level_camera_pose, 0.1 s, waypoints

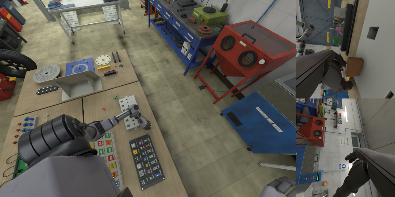R 507 494 -138, 95 30 -3, 19 -52 84, 96, tips 15 -12 123, 26 105 124, 5 106 125, -16 106 122, -40 102 103. L 12 908 226, 71 70 5, -21 14 97, 21, tips 13 -22 124, 23 -71 125, 5 -43 74, -11 -40 66, -27 -38 59. Base. Camera 1763, 0 87 49, 100 0 0
R627623215595530497519448584096t500500500i500500500m500500500r500500500l500500500 L503727307571570505479514597021t500500500i500500500m500500500r500500500l500500500 B500500500

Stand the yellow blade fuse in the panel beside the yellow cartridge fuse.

L503728306570571506478514596014t502495500i500504500
